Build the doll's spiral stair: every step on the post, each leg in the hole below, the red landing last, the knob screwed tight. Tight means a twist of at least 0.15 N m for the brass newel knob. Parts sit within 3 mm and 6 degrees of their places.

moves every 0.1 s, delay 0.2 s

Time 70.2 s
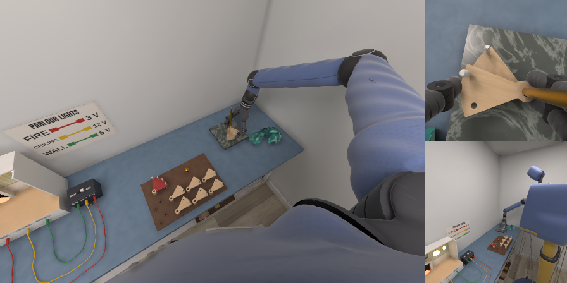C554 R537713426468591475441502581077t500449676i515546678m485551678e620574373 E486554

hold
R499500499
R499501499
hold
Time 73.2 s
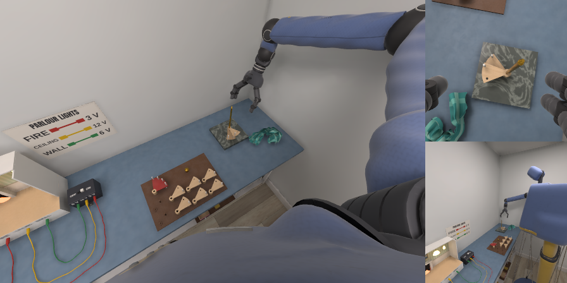C554 R545653431469592475437500578118t500429676i515569678m485569678e633542368 E486554

R458522443503474495500e472500517
R460525442504475496500e471503516
R460525441504475497500
R461525440504475498500
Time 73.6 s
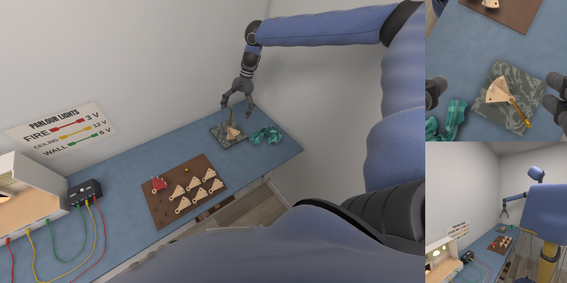C554 R530659410485595471414502551118t500429676i515569678m485569678e623541374 E486554

R460525440505475499500
R461525442505475499500e459509518
R461524444505476499500
R462524445505476499500
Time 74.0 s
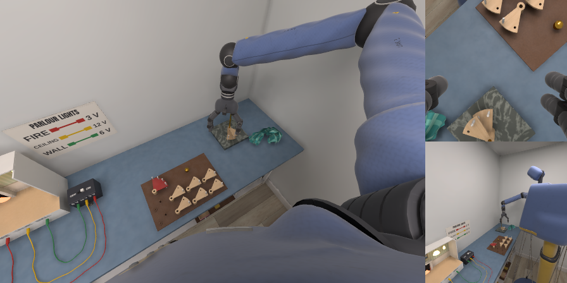C554 R516669389497597474402503522118t500429676i515569678m485569678e612544379 E486554

R463524444505476500500
R464523446505477501500e447516513
R465523446505478501500
R466522447505478502500
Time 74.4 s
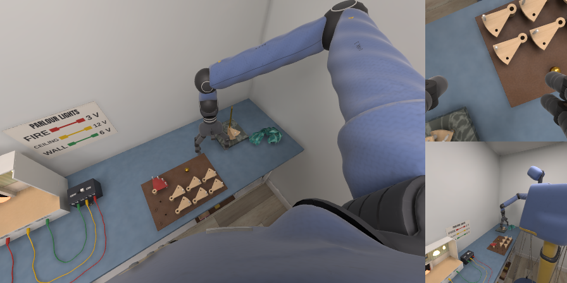C554 R499681364507598483402504483118t500429676i515569678m485569678e585551388 E486554

R466522448504478502500
R466522448504478502500e438523502
R466522448504478502500e436523499
R466522448504479503500e438526495
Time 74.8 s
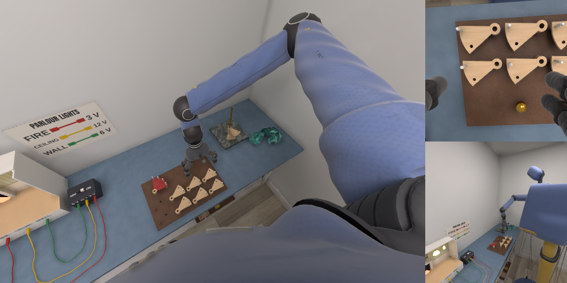C554 R485691343509599492412504453118t500429676i515569678m485569678e559560391 E486554

R467522449504479504500e440527491
R470520453504480504500
R474517458503482503500
R481513469502487502500
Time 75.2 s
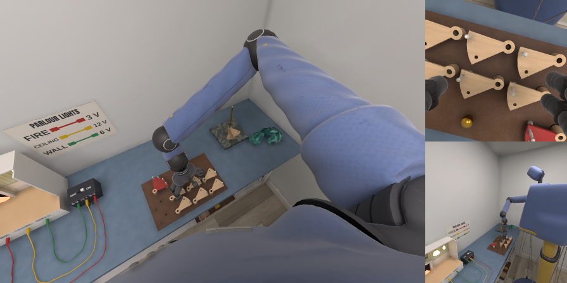C554 R471701322506600501431505428118t500429676i515569678m485569678e532570388 E486554

R487508479501492502500
R493503489500496501500
hold
hold
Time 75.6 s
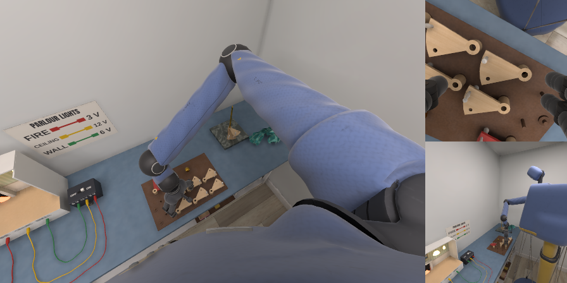C554 R464706311503600504444505418118t500429676i515569678m485569678e521576384 E486554

hold
hold
hold
hold
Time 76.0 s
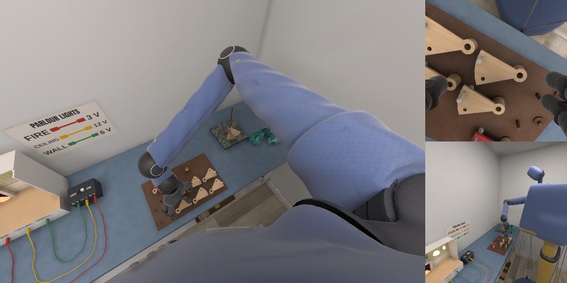C554 R464706311503600504444505417118t500429676i515569678m485569678e521576384 E486554

R499500500
hold
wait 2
R498511498501500501500t500510500i500491500m500491500
R498523497t500513500i500488500m500487500
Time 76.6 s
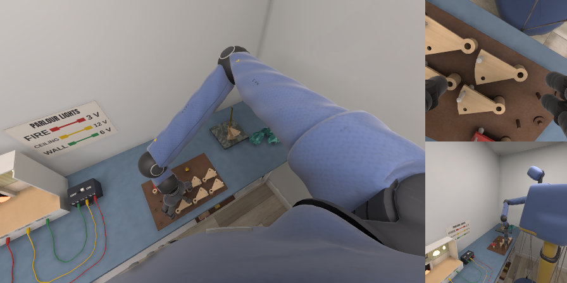C554 R464706311503600504444505417118t500429676i515569678m485569678e521576384 E486554

R499530497i500488500m500487500e503522496
R499528498t500506500i500488500m500487500e503519496
R499523499t500503500i500488500m500488500
R499518499t500504500i500495500m500495500
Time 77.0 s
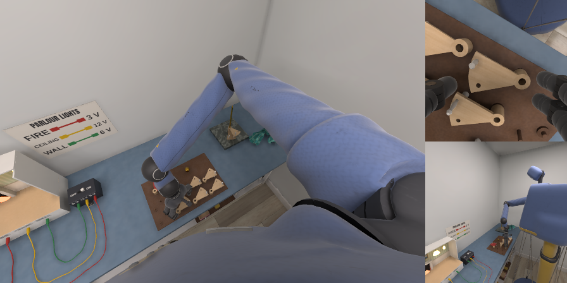C554 R463717311503600504444505417091t500442676i515555678m485554678e521584382 E486554

R499510499t500507500i500495500m500495500
Rt500509500i500501500m500501500
Rt500499500i500497500m500497500
Rt500501500i500493500m500494500
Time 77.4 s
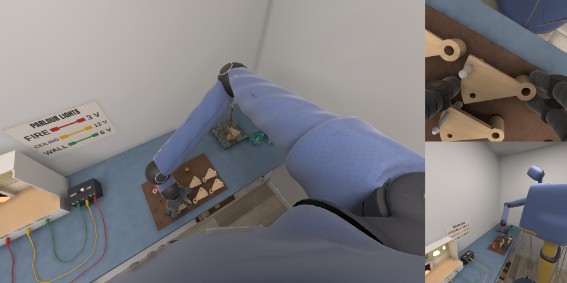C554 R463723311502600504444505417080t500447676i515550678m485549678e522588381 E486554

Rt500505500i500490499m500490499
Rt500507500
R500499499t500510499i500490499m500490499
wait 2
R500496499
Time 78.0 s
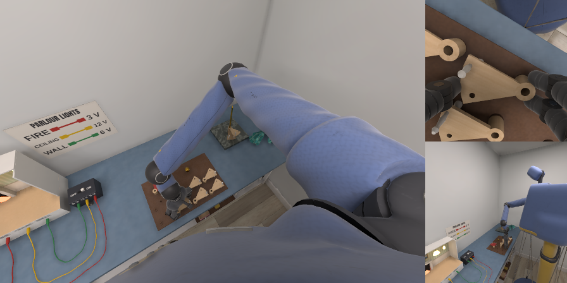C554 R463722311502600504444505417077t500447676i515548678m485546678e522588381 E486554

R500492499
R499487499
R499485499
R500483499
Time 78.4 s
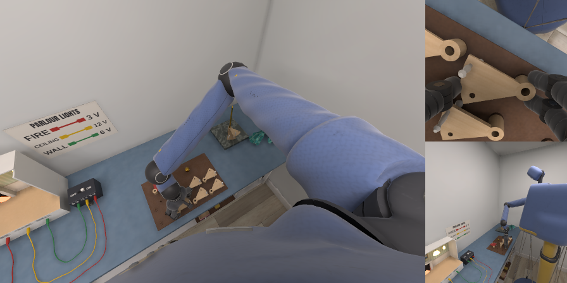C554 R463721311502600504444505417077t500448676i515548678m485546678e522586382 E486554

R500484499
R499489499
hold
hold
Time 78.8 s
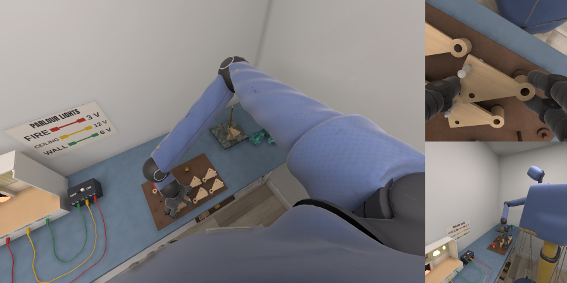C554 R463714311502600504444505417077t500447676i515547678m485546678e522582383 E486554

hold
R500488499e500488503
R502476502500501500500
R509469515500504500500
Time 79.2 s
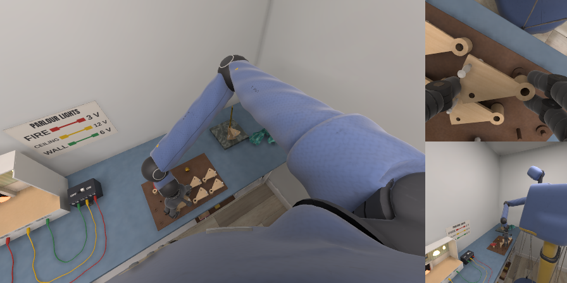C554 R463713311502600504444505417077t500447676i515547678m485546678e521581383 E486554

R518470529500508499500
R527469544500512499500
R532469553500515500500
R535470557500516500500e574462512
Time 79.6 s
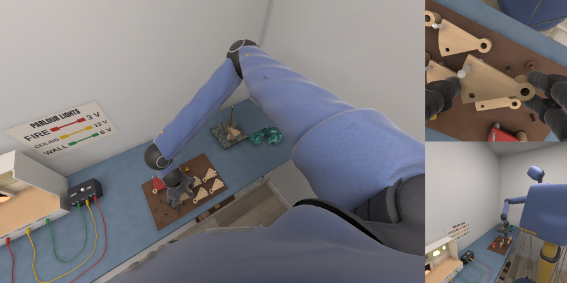C554 R470700322503600504436505424077t500447676i515547678m485546678e535569388 E486554

R535470556500516499500
R533469556500515499500
R533469555500515499500
R534469556500516499500
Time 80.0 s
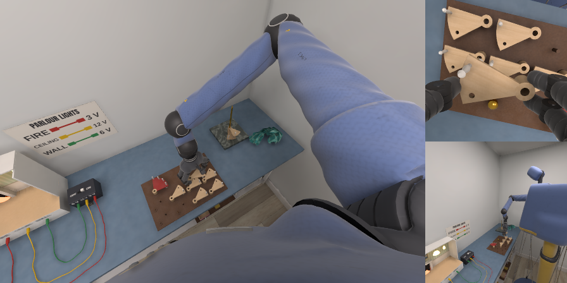C554 R484687346503600503420505440077t500447676i515547678m485546678e563553391 E486554

R534469556500516500500e561470490
R534469557501515500500e555470488
R534469557501515499500
R533469556500516499500
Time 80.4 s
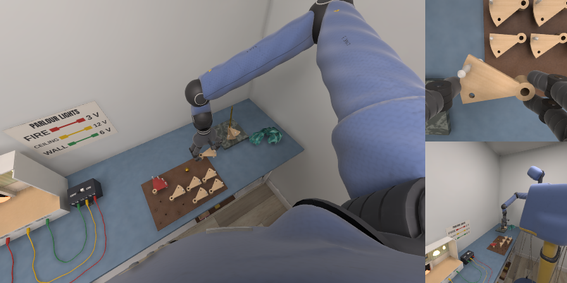C554 R499675369504600502409504460077t500447676i515547678m485546678e589541387 E486554

R534469556500516499500
R534470556501516499500e538482485
R534471556501515499500e531483486
R533475555500515499500e526488488
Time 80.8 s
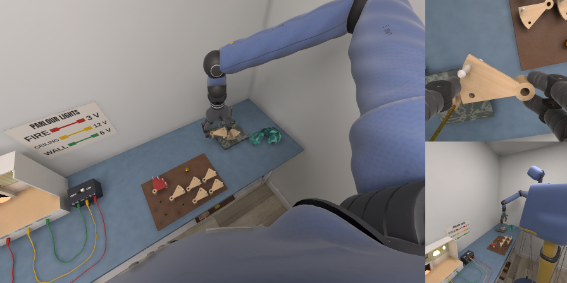C554 R514663393504600501402504482077t500447676i515547678m485546678e606533381 E486554

R533480554500515499500e519493491
R532486553501515499500e515496493
R531491551501514499500
R529496547501513499500
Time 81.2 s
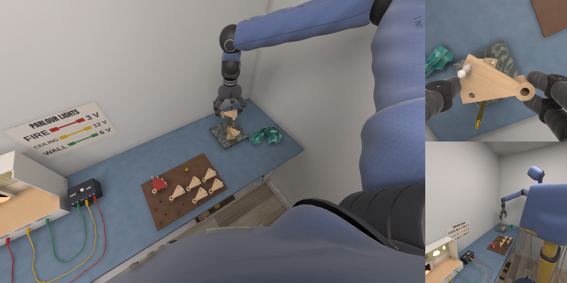C554 R528654416505600499400505503077t500447676i515547678m485546678e615528377 E486554

R526499542501512499500
R519500531501509499500
R512499520501506500500
R504498509
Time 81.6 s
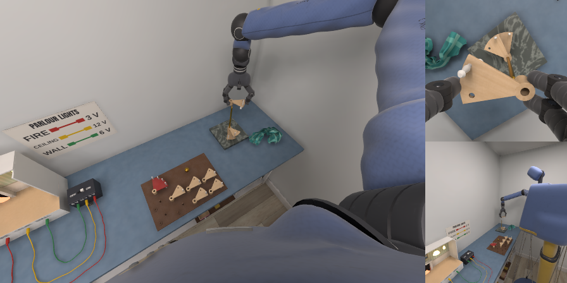C554 R539654434505600498402505520077t500447676i515547678m485546678e616530376 E486554

hold
hold
hold
hold
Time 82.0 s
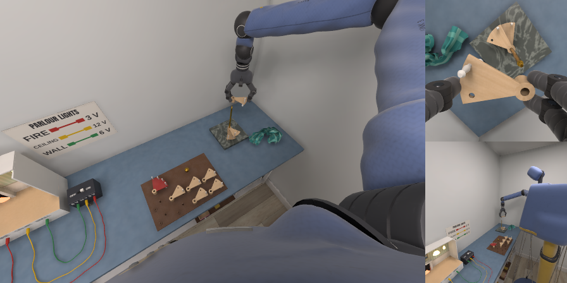C554 R540654437505600499403505522077t500447676i515547678m485546678e617530376 E486554

hold
R499501495501499500500
R497505487501498500500
R497509484500497499500
R497511487
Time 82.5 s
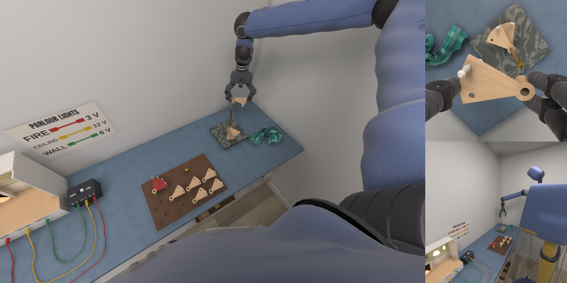C554 R540655435505600499402505521077t500447676i515547678m485546678e618531375 E486554

R498512493500499500500
R498512496
R499514498
R499517499
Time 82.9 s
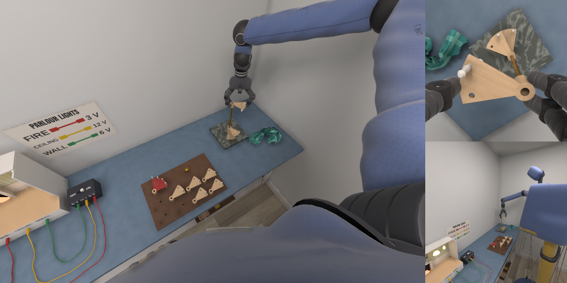C554 R540661432505600499402505519077t500447676i515547678m485546678e618534376 E486554

R500521499497500501500
R500523500492500501500
R500523502488501502500
R499524502484501503500
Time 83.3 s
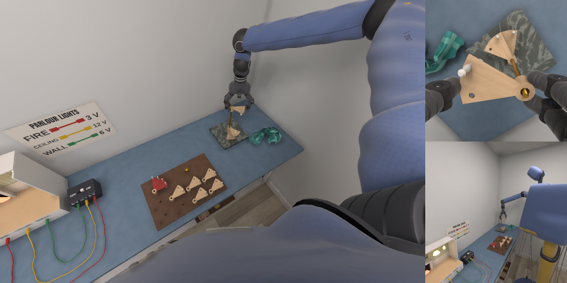C554 R540669432504600494402505519077t500447676i515547678m485546678e615539378 E486554

R499523502482501504500
R500523502481501503500
R500527501484501503500
R499532500489501502500
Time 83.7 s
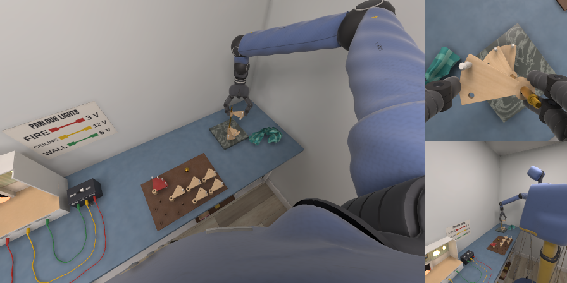C554 R540678433500596473402505519077t500447676i515547678m485546678e607546381 E486554

R499537499494500501500
R499541499
R499539498
R499532498
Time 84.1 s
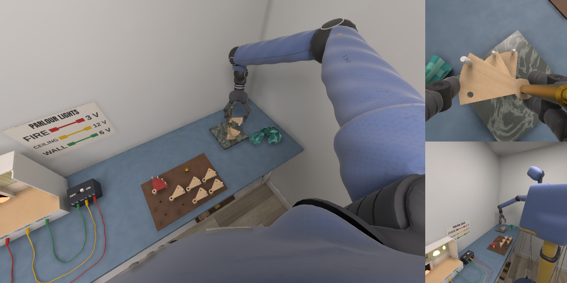C554 R540695433497591459402505519078t500446676i515547678m485545678e592561386 E486554

R499522498
R499514499
R499507499
hold
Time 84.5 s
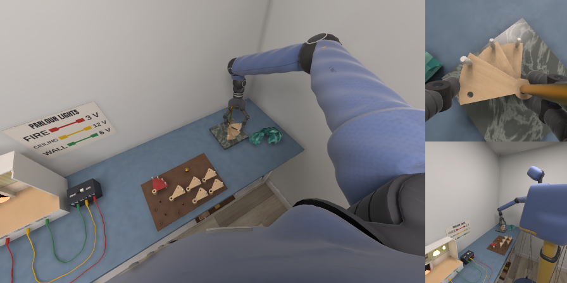C554 R540706433497591459402505519078t500446676i515547678m485545678e588568386 E486554

R499500498
hold
hold
hold
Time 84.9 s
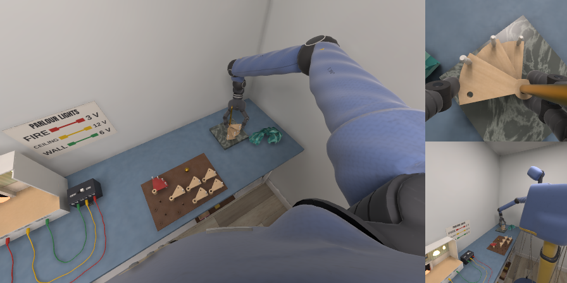C554 R540707433497591459402505519078t500446676i515547678m485545678e588569386 E486554

Rt500505500i500496500m500496500
R499498498t500501500i500499500m500499500
Rt500499500i500502500m500502500
R500497500500500500500t500498500i500503500m500503500
R501491506t500497500i500504500m500504500
R503481512t500493500i500510500m500511500
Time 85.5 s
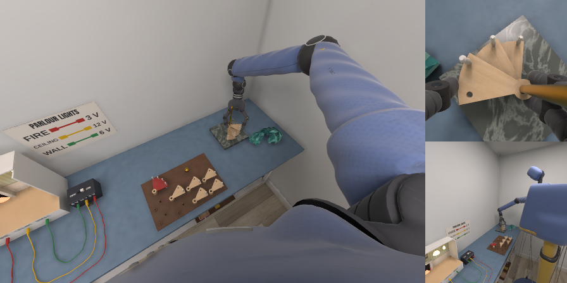C554 R540707433497591459402505519082t500444676i515548678m485547678e588569386 E486554

R502466512t500485500i500519499m500519500e489476504
R502454507i500518499m500518500e495465505
R501444503t500493500i500511500e501461504
R501441500i500503500e502459502
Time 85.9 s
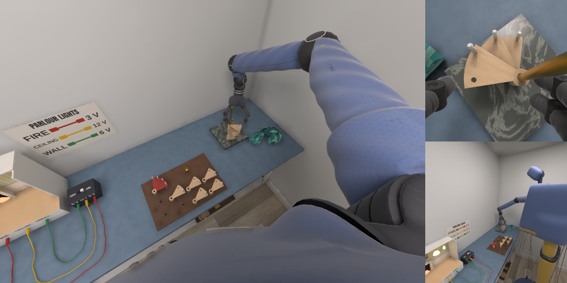C554 R541698437496591460402504519108t500433676i515563678m485562678e588559387 E486554

R498441497e502457501
R492444491501498499500
R478467472502492499500
R463492454504486499500
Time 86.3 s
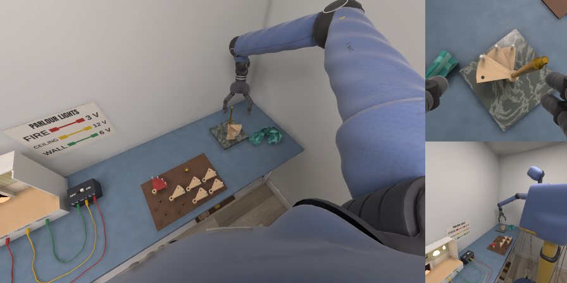C554 R540674438496592460402504519118t500429676i515570678m485569678e593541386 E486554

R456511443505484499500e496499501
R454516441505484500500e490502503
R454518441505484501500
R454519441505484501500
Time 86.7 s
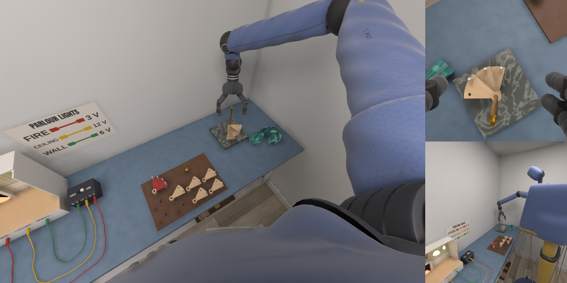C554 R526672420505594467400505500118t500429676i515570678m485569678e593537386 E486554

R455519441505484501500e477513506
R455518442506485502500e473512506
R456518443506485503500e475518506
R457516445505485503500e471521506
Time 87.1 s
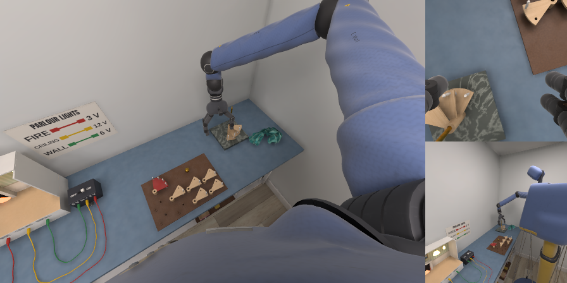C554 R508680397511597477403506477118t500429676i515570678m485569678e584541388 E486554

R459518445504485503500e466520506
R459517446504485503500
R460517447505485503500
R461516448505486503500
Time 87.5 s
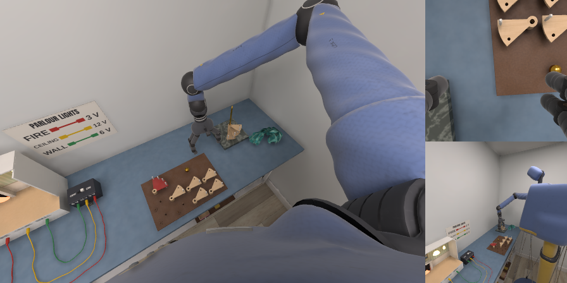C554 R490688374512598486410505457118t500429676i515570678m485569678e569548391 E486554

R461516448504486503500e454520500
R461516449504486504500e451517498
R462517449504486504500
R462516450504486504500
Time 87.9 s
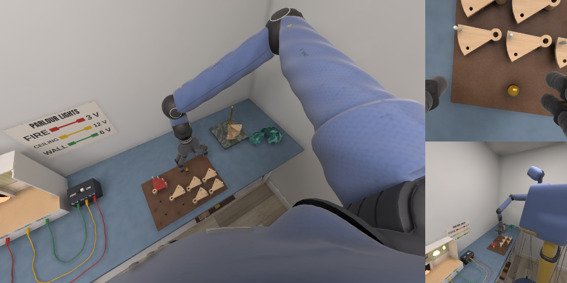C554 R474696354510599495421505439118t500429676i515570678m485569678e548556391 E486554

R465515452503487504500
R469513459503489504500
R477510468502492503500e468513491
R485506479501494502500
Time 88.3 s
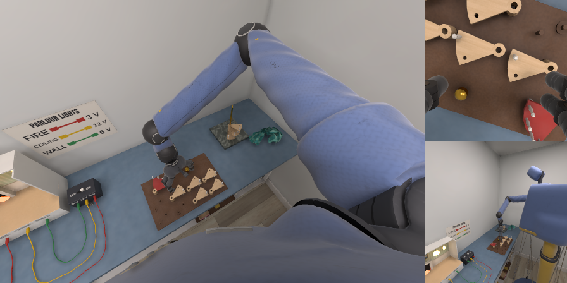C554 R459702335505600502433505426118t500429676i515570678m485569678e528565387 E486554

R493502490
hold
R499499499
hold
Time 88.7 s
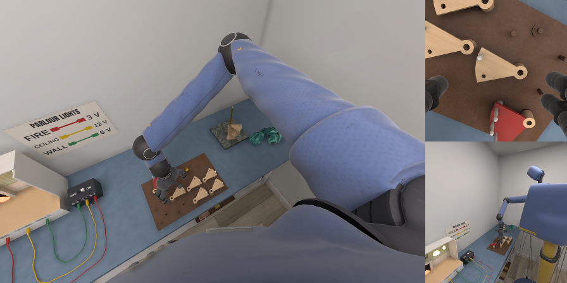C554 R454705327503600504439505421118t500429676i515570678m485569678e522567386 E486554

R499501499t500507500i500495500m500495500
R499511498t500515500i500487500m500487500
R499523497t500513500i500487500m500487500
R499530497t500507500i500487500m500487500
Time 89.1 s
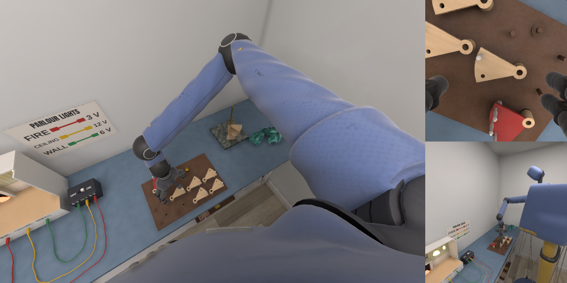C554 R453706327503600503439504421111t500433676i515567678m485566678e521569385 E486554

R500530498t500502500i500487500m500487500
R500526499t500503500i500495500m500495500e500519496
R499519498t500506500i500495500m500495500e499513497
R499510499t500508500i500499500m500497500
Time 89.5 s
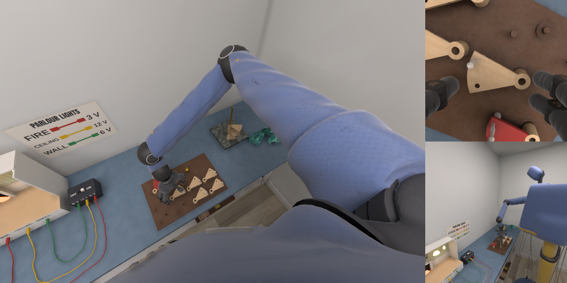C554 R454718327503600503439505421085t500443676i515550678m485549678e521578383 E486554

R500503499t500499500i500497500
Rt500502500i500494500m500495500
Rt500506500i500491500m500492500
Rt500508500
